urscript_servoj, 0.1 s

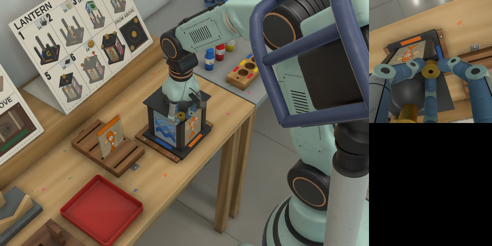R joints 24 6 118 5 47 -51, 349 -156 169, 0 0 -100, 92 40 0, 20, tips 0 -17 147, 15 11 146, -16 9 146. Torso joints 235. Base. Camera 59 656 1099, 22 -63 -74, -94 -33 0
servoj([0.4157, 0.1127, 2.0606, 0.0941, 0.8152, -0.8888])
rq_move(219)
set_thumb([0.000, -0.017, 0.147])
set_index([0.015, 0.011, 0.146])
set_middle([-0.016, 0.009, 0.146])
set_torso([0.235])
set_base([0.000, 0.000, 0.0000])

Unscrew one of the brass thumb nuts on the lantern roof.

servoj([0.4164, 0.1115, 2.0589, 0.0950, 0.8190, -1.3642])
rq_move(246)
set_thumb([0.000, 0.000, 0.138])
set_index([-0.002, -0.004, 0.135])
set_middle([0.003, -0.002, 0.135])
